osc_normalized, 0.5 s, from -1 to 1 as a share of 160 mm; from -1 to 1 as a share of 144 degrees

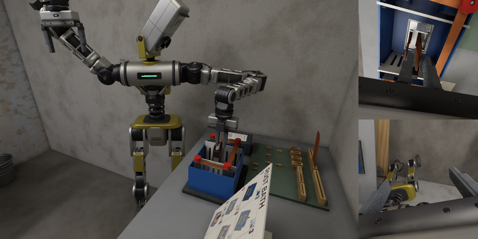R 314 -255 564, 0 0 -100, 0 -100 0, 110. L 353 320 188, -1 -2 -100, 41 91 -2, 19. Base. Camera 1059 177 601, -92 -4 -39, -3 100 -2

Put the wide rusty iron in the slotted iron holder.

[0.000, 0.000, 0.000, 0.000, 0.000, 0.000, -1.00, -0.012, 0.072, 0.294, 0.003, -0.001, 0.000, 0.53, 0.000, 0.000, 0.000]
